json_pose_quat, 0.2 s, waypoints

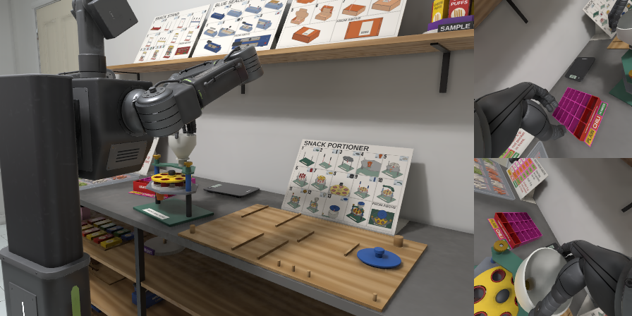R 465 60 287, -2 0 -100, 93 36 -2, 81, tips 13 -18 100, 17 94 101, 3 93 103, -11 90 102, -24 87 86. L 503 366 331, 0 0 -100, -92 39 0, 32, tips 12 -17 105, 20 -62 106, 5 -61 105, -8 -34 55, -18 -33 50. Base. Camera -536 -783 420, 85 51 -16, 52 -86 1
{"right": {"position": [0.465, 0.060, 0.287], "rotation": [0.006, -0.564, -0.826, 0.007], "gripper": 0.081, "thumb": [0.013, -0.018, 0.100], "index": [0.017, 0.094, 0.101], "middle": [0.003, 0.093, 0.103], "ring": [-0.011, 0.090, 0.102], "little": [-0.024, 0.087, 0.086]}, "left": {"position": [0.503, 0.366, 0.331], "rotation": [0.001, 0.552, -0.834, -0.001], "gripper": 0.032, "thumb": [0.012, -0.017, 0.105], "index": [0.020, -0.062, 0.106], "middle": [0.005, -0.061, 0.105], "ring": [-0.008, -0.034, 0.055], "little": [-0.018, -0.033, 0.050]}, "base": [0.000, 0.000, 0.000]}

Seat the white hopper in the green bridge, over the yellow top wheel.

{"right": {"position": [0.465, 0.060, 0.278], "rotation": [0.002, -0.564, -0.825, 0.009], "thumb": [0.011, -0.012, 0.102], "index": [0.018, 0.086, 0.104], "middle": [0.003, 0.089, 0.104], "ring": [-0.010, 0.086, 0.103], "little": [-0.024, 0.086, 0.087]}, "left": {"thumb": [0.012, -0.016, 0.105], "little": [-0.018, -0.033, 0.049]}}
